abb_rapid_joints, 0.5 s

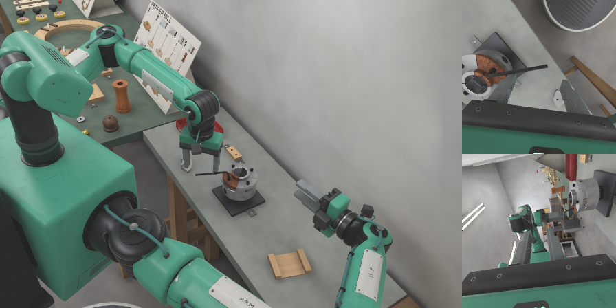R joints 103 92 -114 106 2 67 -13, 471 -379 1094, 17 98 1, 0 1 -100, 26. L joints 100 9 -94 106 -81 85 -61, 445 -78 1006, 0 0 -100, -38 92 0, 75. Torso joints 615. Base. Camera -237 -661 1855, 61 43 -66, 61 -79 5
T_ROB_R: MoveAbsJ [102.6,92.2,-114.4,105.8,2.1,66.6,-12.9], vmax, fine, tool0;
T_ROB_R: g_MoveTo 25.5;
T_ROB_L: MoveAbsJ [100.1,9.0,-93.7,106.0,-81.1,85.2,-61.3], vmax, fine, tool0;
T_ROB_L: g_MoveTo 74.9;
Set_torso [614.6];
Set_base [0.0,0.0,0.0];

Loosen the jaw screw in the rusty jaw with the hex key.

T_ROB_R: MoveAbsJ [102.6,92.1,-114.4,105.8,2.1,66.4,-12.8], vmax, fine, tool0;
T_ROB_L: MoveAbsJ [99.0,-0.8,-92.8,93.7,-81.0,86.7,-73.2], vmax, fine, tool0;
Set_base [-0.1,0.0,0.0];
